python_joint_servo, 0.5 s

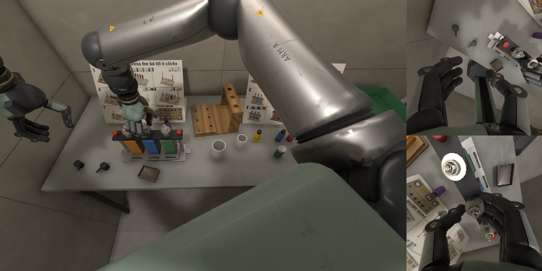R joints 109 4 -114 82 -71 21 33, 552 8 180, 0 -1 -100, -70 71 0, 33, tips 0 -25 145, 23 21 146, 0 25 147, -23 20 146. L joints 129 33 -124 96 -76 30 -119, 557 230 301, 0 0 -100, 7 -100 0, 44, tips 0 32 145, 23 -30 147, 0 -30 147, -23 -30 147. Torso joints 751. Base. Head -26 55. Camera 121 -30 666, 51 -25 -82, -43 -90 0
right.servo_j([1.894, 0.068, -1.984, 1.437, -1.233, 0.368, 0.583])
right.gripper.move(0.033)
right.move_thumb(0.000, -0.025, 0.145)
right.move_index(0.023, 0.021, 0.146)
right.move_middle(0.000, 0.025, 0.147)
right.move_ring(-0.023, 0.020, 0.146)
left.servo_j([2.255, 0.579, -2.167, 1.679, -1.321, 0.531, -2.072])
left.gripper.move(0.044)
left.move_thumb(0.000, 0.032, 0.145)
left.move_index(0.023, -0.030, 0.147)
left.move_middle(0.000, -0.030, 0.147)
left.move_ring(-0.023, -0.030, 0.147)
torso.move(0.751)
base.move(0.000, 0.000, 0.000)
head.move(-0.446, 0.959)

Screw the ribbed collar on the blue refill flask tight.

right.servo_j([1.884, 0.073, -1.973, 1.441, -1.241, 0.357, 1.676])
right.gripper.move(0.017)
right.move_thumb(0.000, -0.019, 0.144)
right.move_index(0.023, 0.019, 0.146)
right.move_middle(0.000, 0.018, 0.145)
right.move_ring(-0.023, 0.019, 0.146)
left.move_thumb(0.000, 0.031, 0.145)
left.move_middle(0.000, -0.031, 0.147)
left.move_ring(-0.023, -0.029, 0.147)
